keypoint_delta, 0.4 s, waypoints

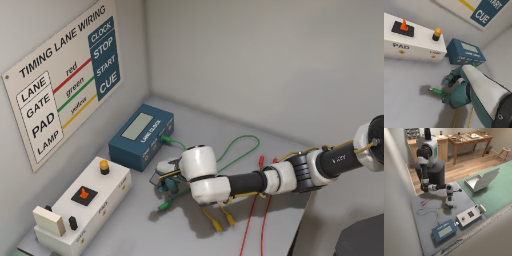R -61 1000 818, -8 99 -6, -52 1 86, 24, tips 15 27 124, 24 66 125, 6 67 125, -10 40 66, -21 39 60. Base. Camera 1052, 0 68 73, 100 -1 0

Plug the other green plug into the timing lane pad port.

R496533498503500497497500504t499500500i500500500m500501500r500500499l500500500 B500500500
